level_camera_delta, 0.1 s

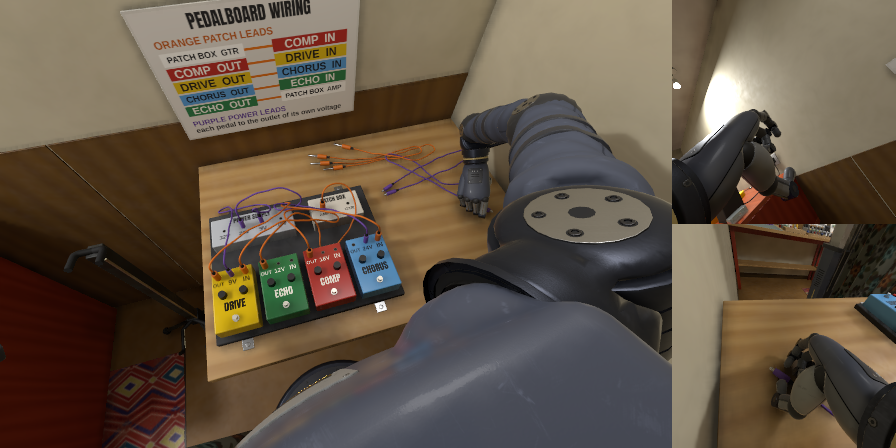R 407 671 463, 41 90 -14, -34 0 -94, 10, tips 18 29 106, 18 65 108, 6 43 74, -10 40 66, -22 39 60. L -507 305 143, -51 50 70, 30 86 -41, 33, tips 15 -13 110, 15 -80 110, 7 -43 74, -10 -40 66, -21 -39 60. Base. Head -36 58. Camera 673, 0 85 53, 100 0 0

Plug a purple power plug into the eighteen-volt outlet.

R501506499500500500501t500499500i500500500m500500501r500500501l501500501 L500500500500500500501t500500500i499499500m500500500r500500499l500500500 B500500500 E501500
